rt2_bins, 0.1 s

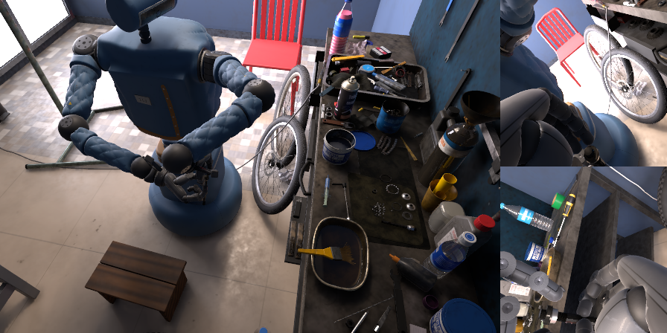R 504 311 85, -42 90 4, 81 40 -44, 0, tips 18 36 108, 24 52 109, 6 45 63, -14 43 56. L 507 306 133, 0 -1 -100, 100 2 0, 25, tips 17 -26 124, 25 -67 125, 6 -67 125, -13 -41 67. Camera 1057 563 876, -63 -13 -76, -20 98 0

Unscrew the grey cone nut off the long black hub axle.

0 128 128 128 128 128 128 255 128 128 128 128 128 128 128 128 128 128 128 128 128 128 128 128 128 108 189 128 128 128 128 128 128 128 128 128 128 128 128
